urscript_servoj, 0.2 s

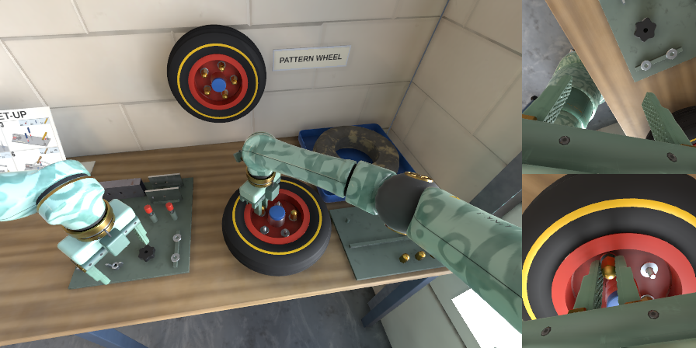R joints 61 10 -74 61 88 -100 34, 515 -72 102, 1 0 -100, 71 -71 0, 16. L joints 95 50 -117 118 -123 79 98, 375 228 186, -1 0 -100, 77 -64 0, 87. Torso joints 458. Base. Head -9 47. Camera 112 -11 675, 67 -10 -73, -15 -99 0
servoj([1.0569, 0.1784, -1.2845, 1.0725, 1.5384, -1.7401, 0.6004]) # right
rq_move(217) # right
servoj([1.6546, 0.8720, -2.0479, 2.0557, -2.1524, 1.3765, 1.7079]) # left
rq_move(54) # left
set_torso([0.458])
set_base([0.000, 0.000, 0.0000])
set_head([-0.1508, 0.8220])

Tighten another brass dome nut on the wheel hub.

servoj([1.0494, 0.1820, -1.2754, 1.0810, 1.5398, -1.7591, 1.1153]) # right
rq_move(230) # right
servoj([1.6556, 0.8729, -2.0483, 2.0609, -2.1553, 1.3778, 1.7120]) # left
set_base([0.000, 0.000, -0.0003])
set_head([-0.1536, 0.8209])
